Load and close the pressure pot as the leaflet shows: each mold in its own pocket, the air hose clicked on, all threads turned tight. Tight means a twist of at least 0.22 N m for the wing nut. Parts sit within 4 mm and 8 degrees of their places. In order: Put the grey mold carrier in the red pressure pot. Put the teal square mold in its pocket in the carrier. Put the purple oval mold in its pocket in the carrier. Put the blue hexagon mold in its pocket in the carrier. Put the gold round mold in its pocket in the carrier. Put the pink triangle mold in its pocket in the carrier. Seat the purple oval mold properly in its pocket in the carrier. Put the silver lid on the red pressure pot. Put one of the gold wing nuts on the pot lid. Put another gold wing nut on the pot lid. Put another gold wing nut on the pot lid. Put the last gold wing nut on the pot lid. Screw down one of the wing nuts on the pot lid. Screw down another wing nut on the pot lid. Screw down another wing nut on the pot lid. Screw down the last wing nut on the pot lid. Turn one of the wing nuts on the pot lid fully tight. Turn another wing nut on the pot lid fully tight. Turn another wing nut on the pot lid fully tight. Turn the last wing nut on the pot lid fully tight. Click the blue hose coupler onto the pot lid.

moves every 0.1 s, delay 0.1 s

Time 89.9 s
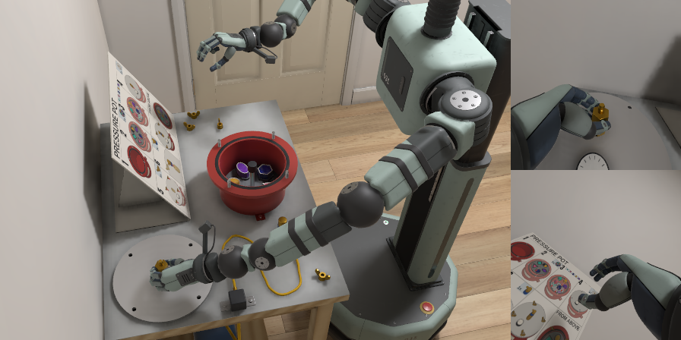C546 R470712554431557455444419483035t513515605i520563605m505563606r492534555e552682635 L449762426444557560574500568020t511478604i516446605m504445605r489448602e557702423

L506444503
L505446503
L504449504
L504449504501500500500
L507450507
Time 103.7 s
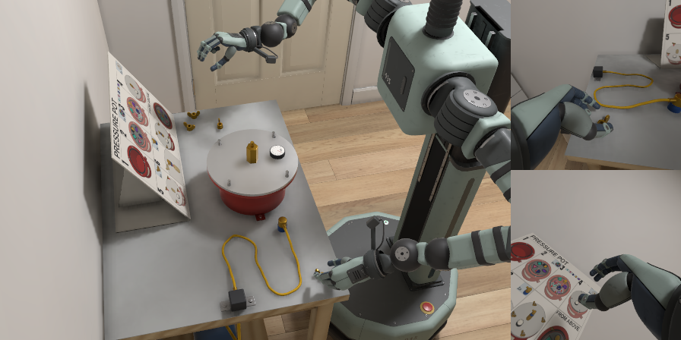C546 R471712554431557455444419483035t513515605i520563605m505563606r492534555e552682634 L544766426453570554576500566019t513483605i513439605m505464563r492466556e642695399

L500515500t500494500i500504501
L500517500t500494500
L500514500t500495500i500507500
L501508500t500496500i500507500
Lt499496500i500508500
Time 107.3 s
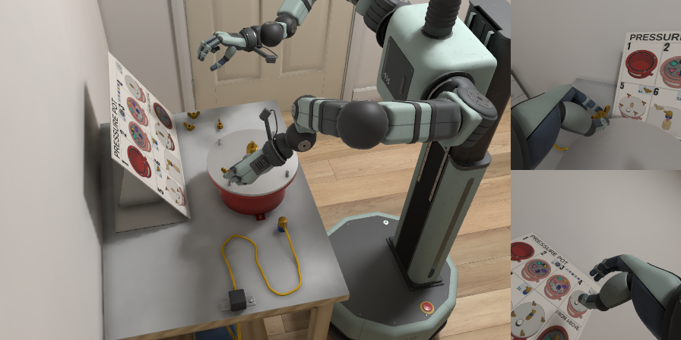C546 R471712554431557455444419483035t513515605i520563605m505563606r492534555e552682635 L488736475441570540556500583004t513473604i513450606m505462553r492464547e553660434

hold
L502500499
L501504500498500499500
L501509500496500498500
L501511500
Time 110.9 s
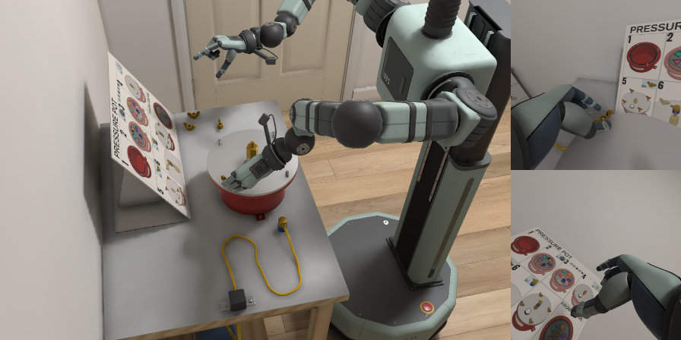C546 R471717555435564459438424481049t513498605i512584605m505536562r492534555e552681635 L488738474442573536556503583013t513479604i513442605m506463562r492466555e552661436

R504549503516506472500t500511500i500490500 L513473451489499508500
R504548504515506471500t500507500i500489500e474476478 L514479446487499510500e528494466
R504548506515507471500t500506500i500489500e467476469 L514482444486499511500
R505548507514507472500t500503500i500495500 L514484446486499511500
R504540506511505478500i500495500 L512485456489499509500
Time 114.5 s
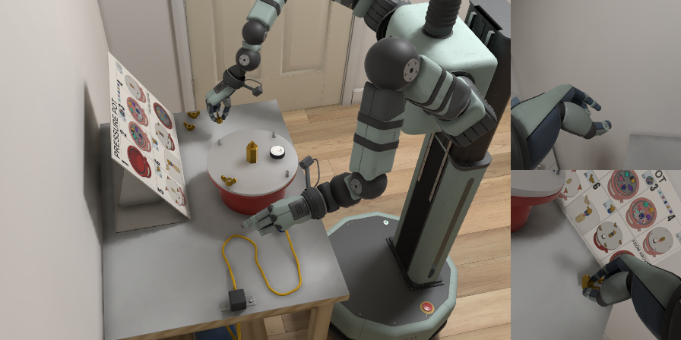C546 R476758550499600500408499460004t512527604i513551605m505537558r492534552e529668609 L501711418418557502542558569013t513479604i513442605m506463562r492466555e563636445

R504467452500469501500t501505499m500500497r500501498
R503467454500469501500
R504466453500469500500
R504466452500470500500
R504470454500473500500e492492469
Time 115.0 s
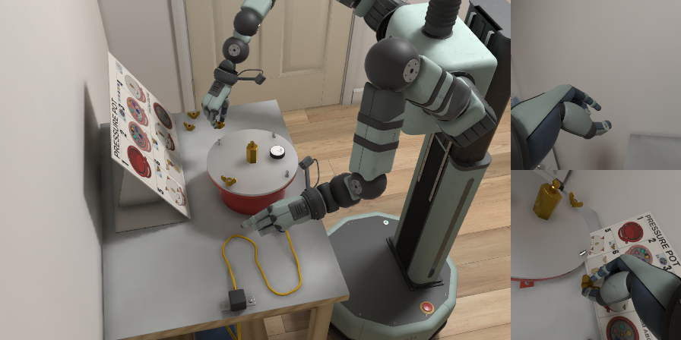C546 R478740525499600500444499417005t513527604i513552605m505537555r492535549e527659598 L501711418418557502542558569013t513479604i513442605m506463562r492466555e563636444

R503477460500478500500
R503495475500486500500
R502509488499493500500
R501510497
hold
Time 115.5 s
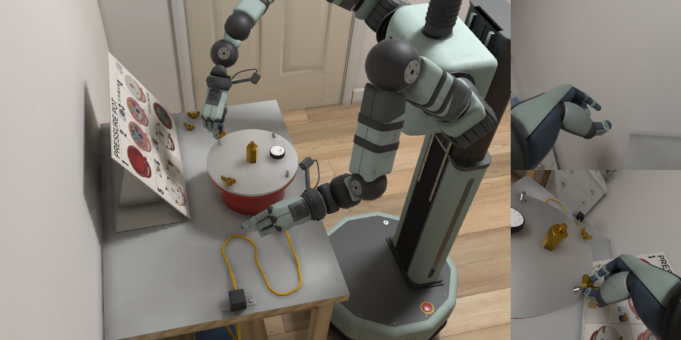C546 R479736510499600500469499405005t513527604i513552605m505537554r492535549e523657586 L501711417418557502542558570013t513479604i513442605m506463562r492466555e564636444

hold
hold
hold
R501500501
hold
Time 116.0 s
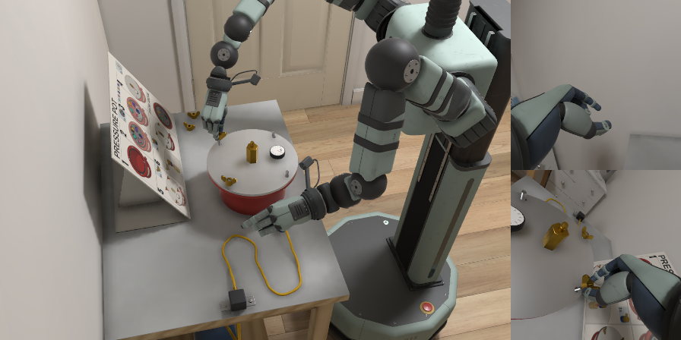C546 R479736510499600499469499405005t513527604i513552605m505537554r492535549e523658586 L501711418418557502542558569013t513479604i513442605m506463562r492466555e564636444

hold
R502499501
hold
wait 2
R499503502499500499500
R499507502498500498500
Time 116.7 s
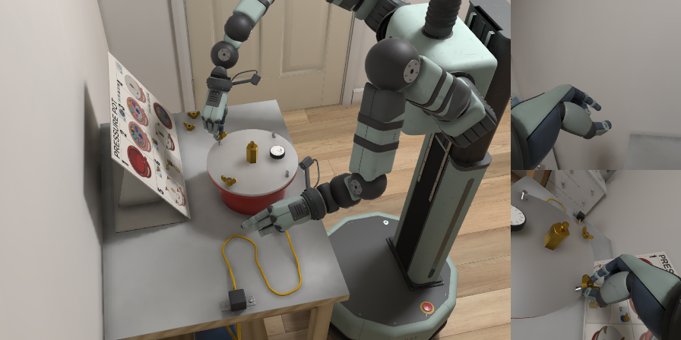C546 R479737510499600499469499405005t513527604i513552605m505537554r492535549e523658586 L501711418418557502542558569013t513479604i513442605m506463562r492466555e564636444

R500510502
R500509501
R501508501
R502508500
hold
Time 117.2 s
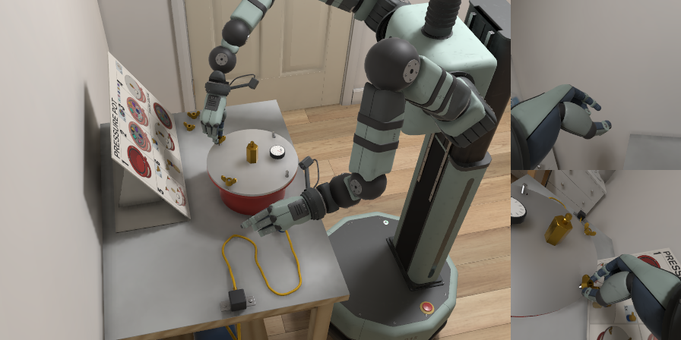C546 R478741511501600497469498405005t513527604i513552605m505537554r492535549e522661586 L501711418418557502542558569013t513479604i513442605m506463562r492466555e564636444

R501502501
Rt501506498i500494498r500501499
hold
Rt501504499i501495499
R501500500t500501500i500498500r500499500
R501499500t500499500i501500500r500499501
Rt500499500i500501500
Rt500499500i500501500
Rt500499500i500501500
Rt500497500i500503500
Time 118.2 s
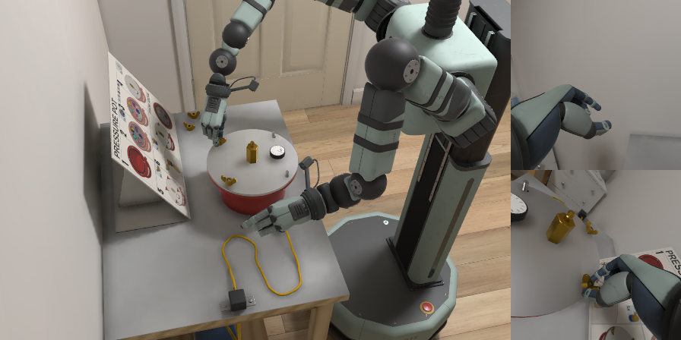C546 R478742510501600498469498405007t512525604i513554605m505537554r492535549e522662586 L501711418418557502542558569013t513479604i513442605m506463562r492466555e564636444

Rt500496500i500504500
Ri500503500m500500502r500500501
R501497501m500500505r500499504
R499486503t500496500i499503500m500500505r500499505
R496476509t500495500i499504500m500500502
R487479526500501501500m500500502r500500502
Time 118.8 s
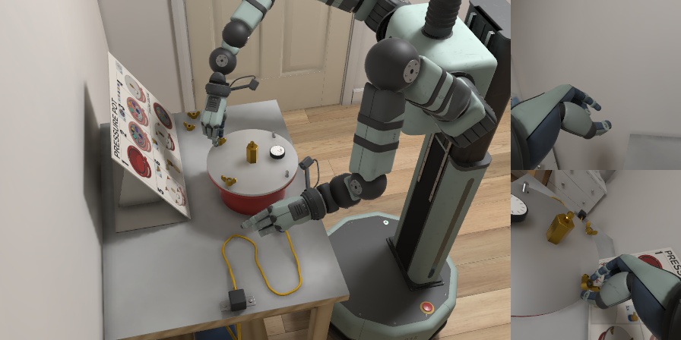C546 R478740511501600498469498405014t512521604i513558605m505536558r492534553e522660586 L501711418418557502542558569013t513479604i513442605m506463562r492466555e564636444

R477490545500503501500i500502500m500500502r500500501
R471498556500503500500r500500501
R469502559501503500500m500500502e503511519
R470510558501504501500
R473520554501504501500
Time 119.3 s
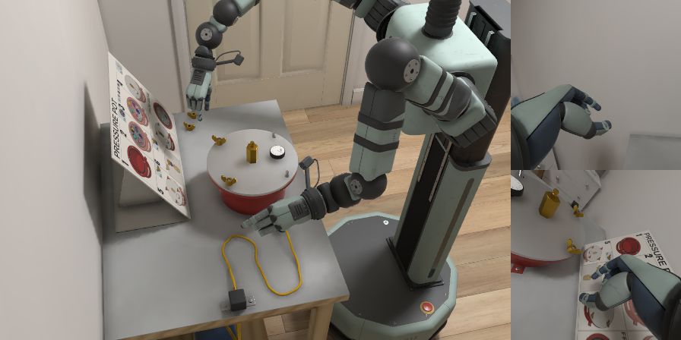C546 R466735533500600498465498406019t512517604i513562606m505536561r492534555e525660596 L501711418418557502542558569013t513479604i513442605m506463562r492466555e564636444

R477535545501503500500
R482546537501503500500
R487551528501503501500
R490548520501502501500
R495539511
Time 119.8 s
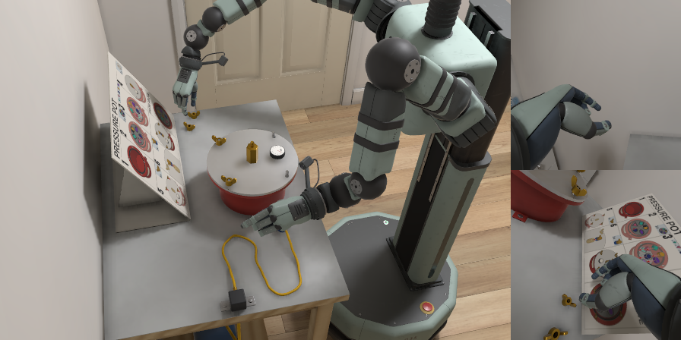C546 R453754555500600499460499409019t512517604i513562606m505536562r492534555e523674599 L501711418418557502542558569013t513479604i513442605m506463562r492466555e564636444

R499527504
R501514501
hold
hold
hold
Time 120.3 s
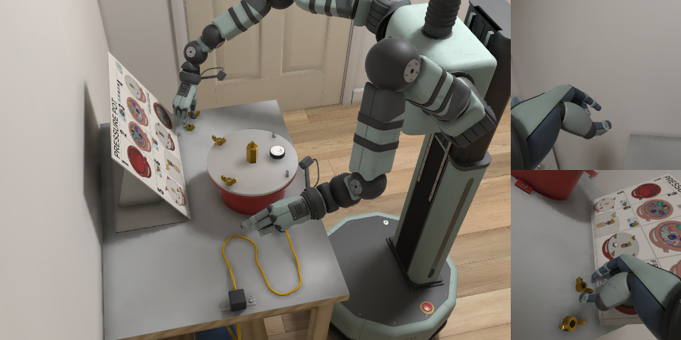C546 R452767558499600500459500409019t512517604i513562606m505536562r492534555e521684596 L501711418418557502542558569013t513479604i513442605m506463562r492466555e564636444

hold
hold
R502498499
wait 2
R501499499
hold
R501500499t500502500i500498500
R501506500500501500500t500505500i500494500
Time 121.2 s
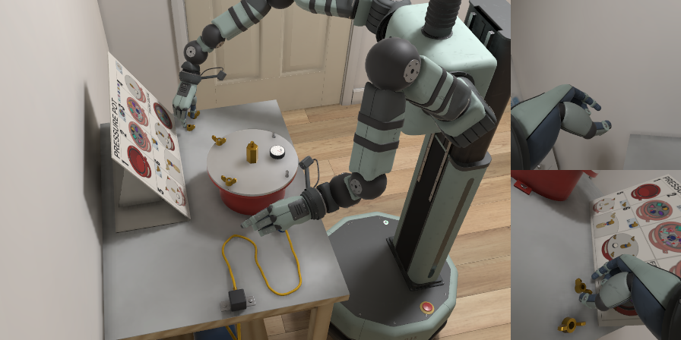C546 R452767558499600500459500409019t512517604i513562606m505536562r492534555e521683596 L501711418418557502542558569013t513479604i513442605m506463562r492466555e564636444

R501512500500502500500
R501514500t500504500i500494500
R502512499t500504500i500494500
R502506499i500494500
Rt500504500i500494500
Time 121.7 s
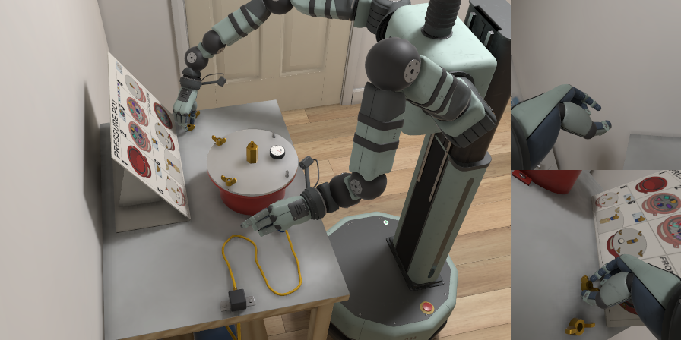C546 R452772557499600500457500410010t512522604i513554606m505536562r492534555e520687595 L501711418418557502542558569013t513479604i513442605m506463562r492466555e564636444

Rt500504500i501493500
Rt501501500i501496499
Rt501506498i502491496m500500499r500500499
Rt501513496i502487494m500500497r500500497
Rt501515495i502486494
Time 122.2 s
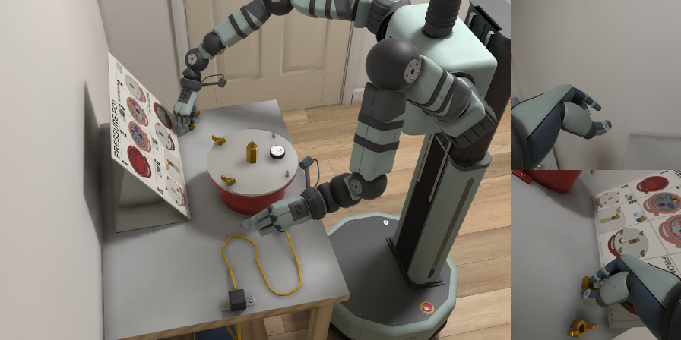C546 R452773557499600500457499410007t513523605i513550606m505536562r492534555e520688595 L501711418418557502542558569013t513479604i513442605m506463562r492466555e564636444

Ri502487495m500500497
R502492499t501508498i501494498m500500497r500500498
R504480498t501506499i501495499r500500498
R513468492m500500497r500500498
R529463481r500501498e511465520
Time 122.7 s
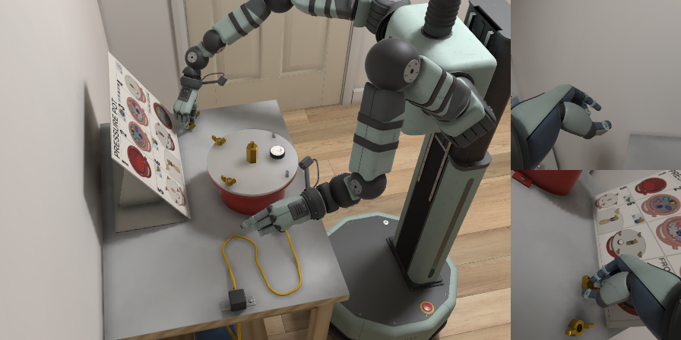C546 R452770557499600500457500410006t513525604i513550605m505537557r492534551e521685596 L501711418418557502542558569013t513479604i513442605m506463562r492466555e564636444

R543464473i501493497
R550467469t501508498i501491497m500501498r500501498
R552470467500499500500t501510497i501490497
R552471466t501511497i501489497m500501498
R552471466t501513496i502488496r500501499
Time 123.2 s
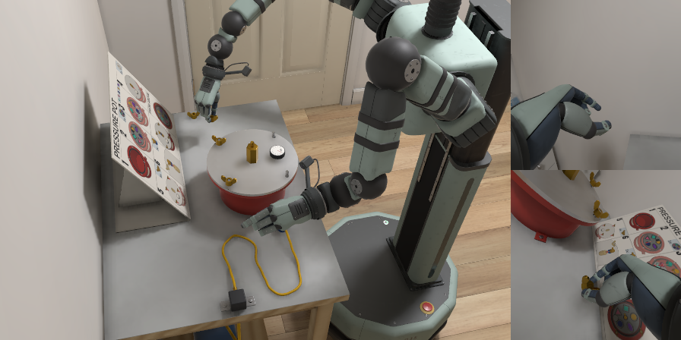C546 R473752545498600500457499410006t513525604i513549605m505538554r492535548e528667607 L501711418418557502542558569013t513479604i513442605m506463562r492466555e564636444

R552471467t501514496i502486495
R552471467e507482499
R552471467500499499500t502515496i503485495e505481494
R550474469
R546477471
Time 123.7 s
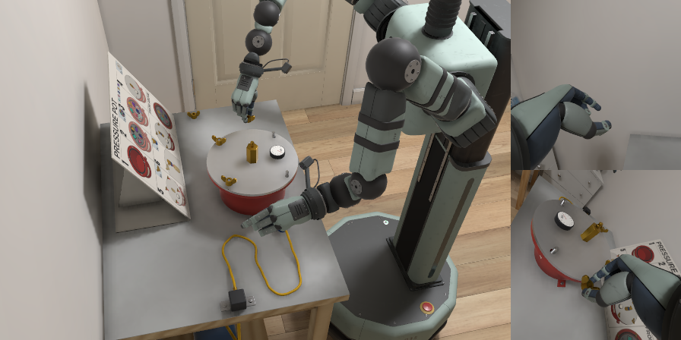C546 R499738528498600500458499409005t512526604i513549606m506538553r492536548e533656608 L501711418418557502542558569013t513479604i513442605m506463562r492466555e564636444

R536489478
R522505487
R510513495t502512496i500487495r499501499
Rt502508498i499491497
R501502500t502506498i500493497
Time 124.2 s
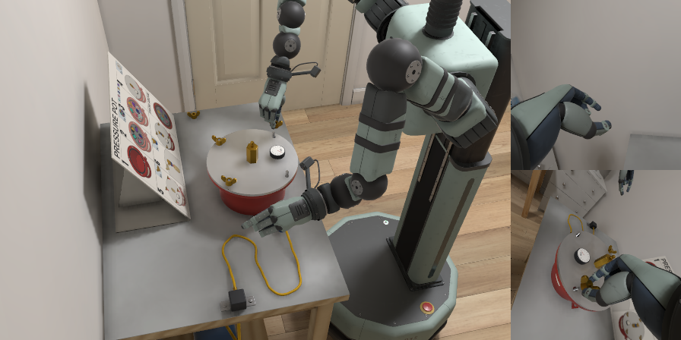C546 R515735518499600500458500409005t513526604i515549606m506538553r492536547e532650601 L502711417418557502542558569013t513479604i513442605m506463562r492466555e564636444

R501499500m500500501r500499501
Ri501493498
R500501501498500500500
R499504501495500500500
R498507502494500500500
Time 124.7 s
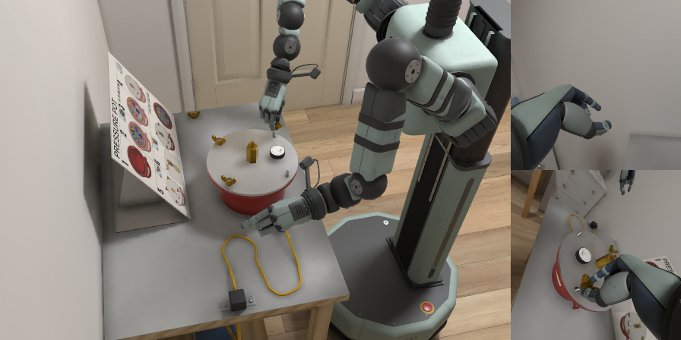C546 R515736518499600499459499409006t514525604i513550606m506538554r491536548e532651601 L502711418418557502542558569013t513479604i513442605m506463562r492466555e564636444

R499509502496500500500
R500509502497500500500
R501509501
R501508500
R501509500
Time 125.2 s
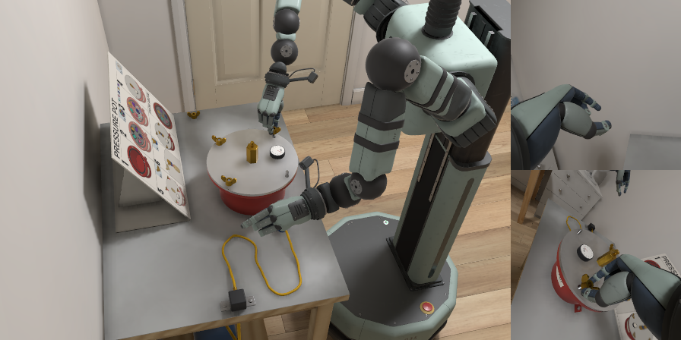C546 R514740519499600492459492409006t514525604i513550606m506538554r491536548e531657605 L501711418418557502542558569013t513479604i513442605m506463562r492466555e564636444

R501506500t499507498m500499501r500500501
hold
Ri501491497
Rt500508498i502490496
R501501501t500510498i502488496m500501499r500500499
Rt500505499i501494498m500500499
Rt500500499i500500501m500499500r500500501
